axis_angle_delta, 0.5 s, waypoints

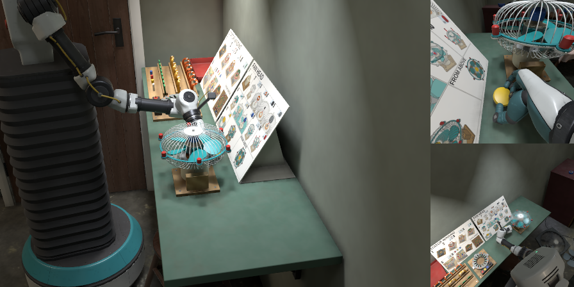R 512 -471 19, 50 -29 -82, -49 -87 0, 25, tips 16 19 106, 17 74 107, 6 44 65, -10 41 58, -21 41 52. Base. Camera 74 -1760 848, 28 82 -50, 95 -32 -1

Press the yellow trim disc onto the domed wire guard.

position: 0.4 0.9 1.3; rotation: 0.80 0.59 -0.02 0.2; gripper: 1.0; thumb: 0.0 0.4 -0.1; index: 0.1 -0.5 -0.1; middle: 0.0 0.1 -0.2; ring: 0.0 0.1 -0.2; little: 0.0 0.0 -0.1
base: 0.1 0.1 0.0
